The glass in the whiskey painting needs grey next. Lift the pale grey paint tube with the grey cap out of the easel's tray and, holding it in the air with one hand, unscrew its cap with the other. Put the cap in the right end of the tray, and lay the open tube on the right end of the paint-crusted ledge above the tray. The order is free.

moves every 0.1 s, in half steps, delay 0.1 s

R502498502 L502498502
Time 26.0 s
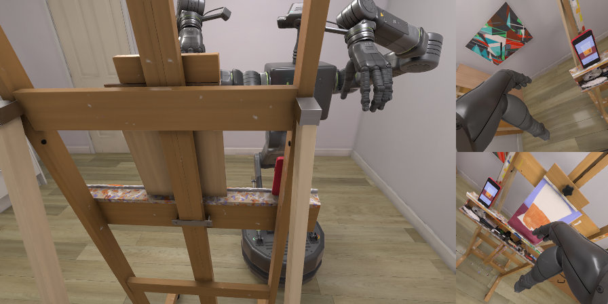C526 R478525418500600500503500400096t515488623i521606624m504606625r487607622l472604602e447527493 L581537394500600500497500600096t515512623i521394624m504394625r487393622l472396602e652514443

Rm500498500
Ri498500500m500481499r500489501l500498501
Ri496500500m500456485r500458494l502476507
Ri495500500m502446462r502437467l506446496
Rm502461457r503451448l507440468
Ri498500500m502484471r502479458l505464455
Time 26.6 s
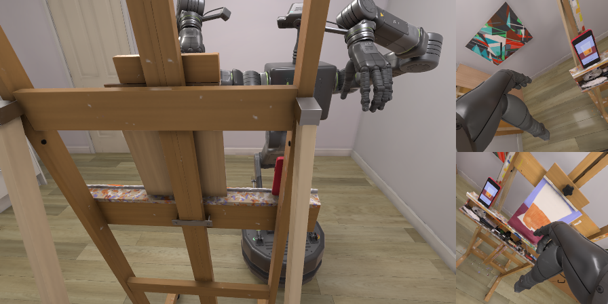C526 R478526418500600500503500400073t515488623i516604624m505547590r489542589l477548596e447527493 L581537394500600500497500600096t515512623i521394624m504394625r487393622l472396602e652514443

Rl501490466
Rm500499494l500501485
Rm500500495r500500498
Rr500500498l500501497
Rr500500498 Li501500500r500511501l500502501
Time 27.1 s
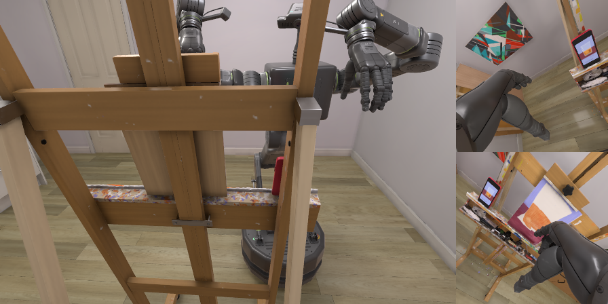C526 R478526418500600500503500400072t515488623i515606624m506544575r490539569l478539561e447527493 L581537394500600500497500600096t515512623i521394624m504394625r487393622l472396602e652514443

Rr500500498 Li502500500m501500500r500542494l502524507
Li502500500m502500500r502563467l506554496
Rr500501499l501500500 Lr503549448l507560468
Rr500501499 Lr502521458l505536455
Ll501510466
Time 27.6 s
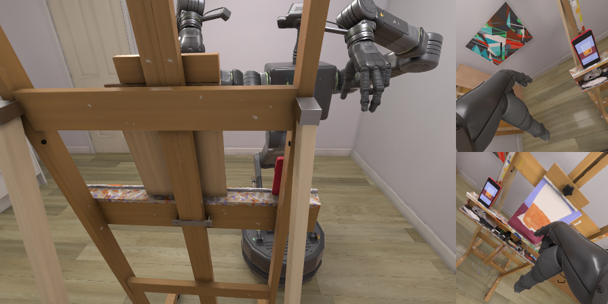C526 R478526418500600500503500400072t515488623i515606624m506544574r490540567l479539560e447527493 L581537394500600500497500600096t515512623i523394624m506394625r490460574l479462576e652514443

hold
Li500502501r500499495l500499494
R508502500498506500500t500505501i500496501 L506504504498504504500t500494501i500509501m500506500r500499496
R514512496494514500500 L514514506498512512500t500489501i500514501m500512500
R526532489490528500500t500505501i500495501 L526532508496524522500t500488501i501512500m500512500
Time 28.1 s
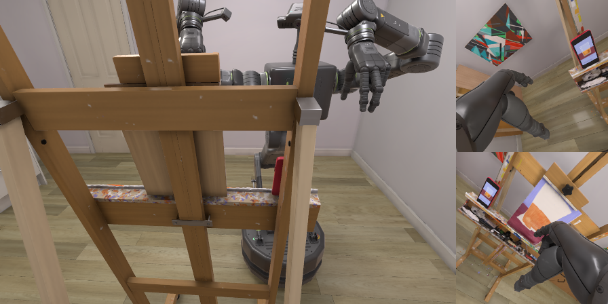C526 R479526418500600500501500400067t515491624i515603625m506544574r490540567l479539560e447527493 L581538394498600499499500600094t515508624i523402626m506398625r490460567l478461560e652514443

R538550481484544500500t500504501i500495501 L536550513491536534500t500487500i501510500m500512500
R548566475480558496500t500508502i500491502m500500498r500500498l500500499 L546568517487546544500t500488500i500511500m500512500
R557576471476566494500t500501500i500499500m501500500r500500499l500499500 L550578521483552552500t500487500i500511500m500512500
R559582469474570490500m500500501 L552584521477554554500t500488500i500511500m500512500
R559586467472572487500m500500501l500500501e523480440 L550586523471554553500t500489500i500511500m500512500e620632596
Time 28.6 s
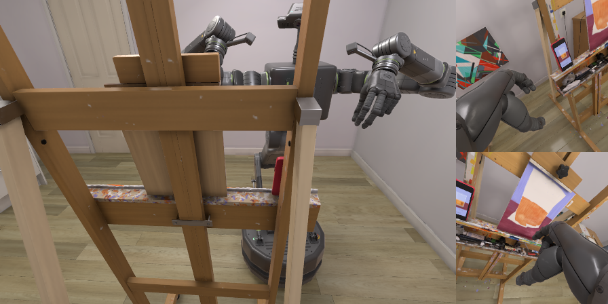C526 R490542411499599484457485411058t515497625i515596626m507544574r490540566l479539559e447530491 L589553397464593495532517593054t515488624i524420626m506418625r490460566l478461560e680537448

R553576471474564486500e529478433 L546576521469548547500t500490500i500506500m500507500
R542560477478552486500e531482435 L538562517471536539500t500498500i500504500m500505500
R534550481482544486500e531488439 L530552511473528533500t500497500m500503500e533580563
R532550481484542486500 L528550511475524532500i500503499e511598556
R536554481484544484500 L528550511473524529500t500492499i499505499m500504499r500500498l500500498
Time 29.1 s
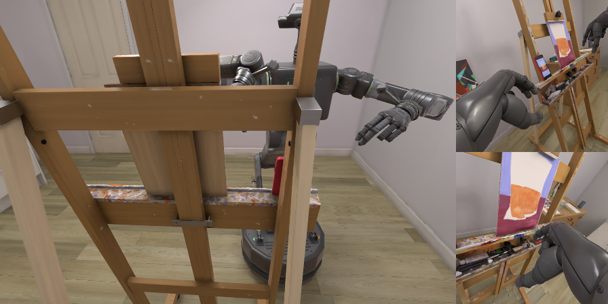C526 R501559404498594465418479446061t515495624i515598625m506544574r490540566l479539560e454526476 L597570402432573492549553569034t515478624i524429626m506429625r490460566l478461560e700564469

R540558479480546480500 L528550511471522529500t500498500i500501500m500501500r500500499l501500500
R542564475478550478500 L524548510473520527500t500501500i500498500
R547570469477554474500 L520540510478516524500r500500501l500500501
R547574465477554472500 L514526508484512516500
R539572459481546474500e557536439 L506512504490506508500
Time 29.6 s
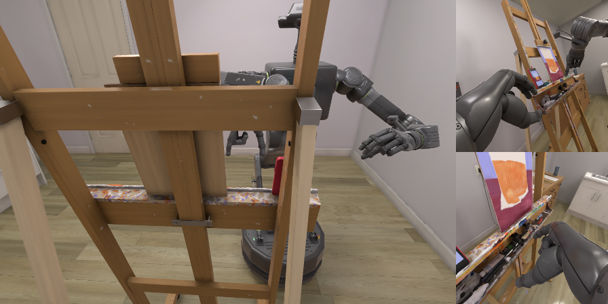C526 R514578395498586448400494494061t515495624i515598625m506544574r490540566l479539560e470531453 L604581404415552491543578546032t515477624i524430625m506430625r490460566l478461560e692594482

R525562452484532480500e541552457
R513548448490518488500e531556469 L498498504
R501540450496510494500e522544478
R499524460
R497512474498500500500
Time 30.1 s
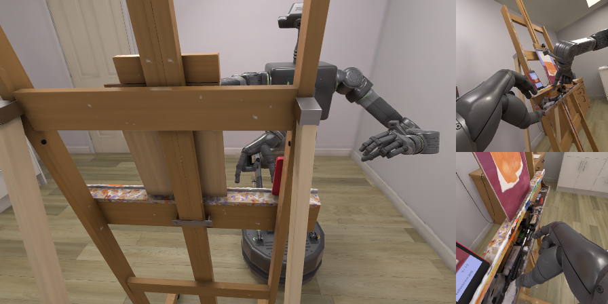C526 R517590383497582443401504511061t515495624i515598625m506544574r490540566l479539560e477541446 L604582404415551491543579545032t515477624i524430625m506430625r490460566l478461560e691595482

R498506490
hold
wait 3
R500496502
R500494502 L500496504
hold
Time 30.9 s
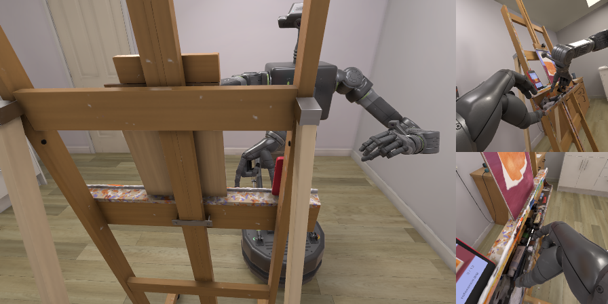C526 R517591381497582443401504511061t515495624i515598625m506544574r490540566l479539560e479542445 L604582404415551491543579545032t515477624i524430625m506430625r490460566l478461560e692595482

hold
hold
R500502500
R500508496
R500516490
R498520484
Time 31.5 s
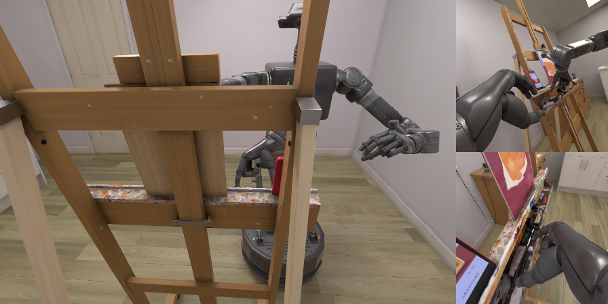C526 R517592380497582443401504511061t515495624i515598625m506544574r490540566l479539560e479542445 L604581404415551491543579545032t515477624i524430625m506430625r490460566l478461560e692595483

R498526482
R500526482
R498524482
R498522484
R498518488
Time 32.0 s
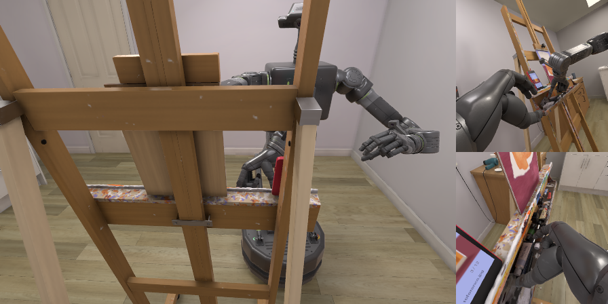C526 R517599375497582443401504511061t515495624i515598625m506544574r490540566l479539560e482546443 L604581404415551491543579545032t515477624i524430625m506430625r490460566l478461560e692595483

R498514492 L498498502
R500510494
R500506498
hold
hold
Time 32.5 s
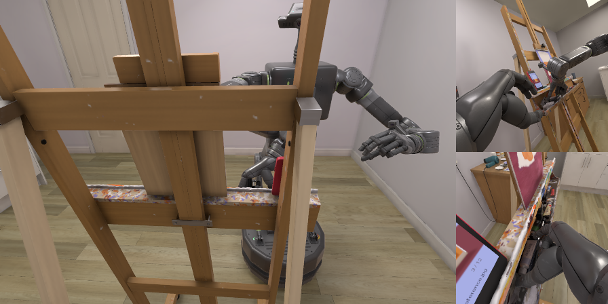C526 R517602373497582443401504511061t515495624i515598625m506544574r490540566l479539560e483548442 L603581404415551491543579545032t515477624i524430625m506430625r490460566l478461560e692595482

Rt500506500i500494500
Rt500511500i500488500
Rt500511500i500488500
Rt500501500i500498500
Rt500505500i500495500m500500498r500500499l500500498
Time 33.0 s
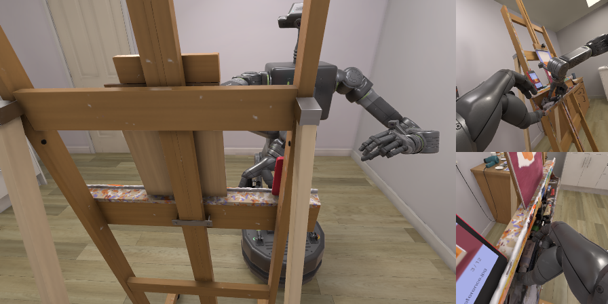C526 R517602373497582443401504511049t515503624i515589625m506544574r490540566l479539560e483548442 L603581404415551491543579545032t515477624i524430625m506430625r490460566l478461560e692595482

Rt500510500i500490500m500500497r500500497l501500497
Rt500513500i500487500m500500497
Rt500513500m500500497r500500497l501501497
Ri501487500m500500497r500500497
Rm500500497r500500497l500500498
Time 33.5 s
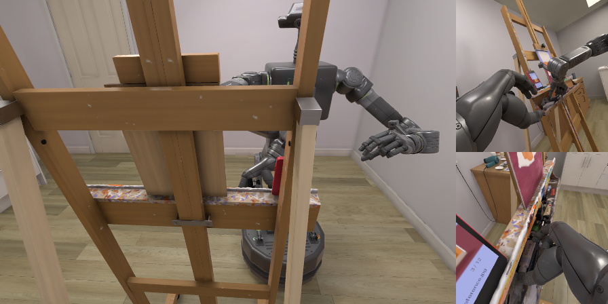C526 R517602373497582443401504511048t516504624i515589625m506544570r490540562l479540556e483548442 L603581404415551491543579545032t515477624i524430625m506430625r490460566l478461560e692595482

Rm500500497r500500497l500500498
Rm500500497r500501497l500500498
Rm500500497l500501498
Rm500500497r500501498l500501498
Rr500501498
